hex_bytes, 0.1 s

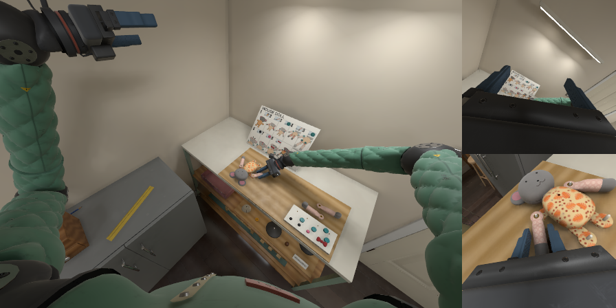R 180 792 580, -79 61 -9, -11 0 99, 34. L -207 61 452, 70 7 71, 68 -37 -63, 110. Base. Camera 1619, 0 72 69, 100 0 0

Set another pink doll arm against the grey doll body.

7FE8017F9800800800A56800800800800800800000800800800
